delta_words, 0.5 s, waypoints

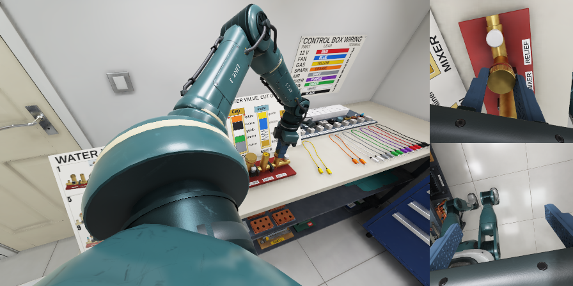R 355 166 -259, 0 100 0, 33 0 -95, 110. L 273 424 477, 0 100 -1, -10 -1 -99, 33. Base. Head 71 38. Camera 533, 0 62 79, 100 0 0

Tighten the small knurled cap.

R right 0 L right 0 cw 53 tipright 1 close 8 B500500500
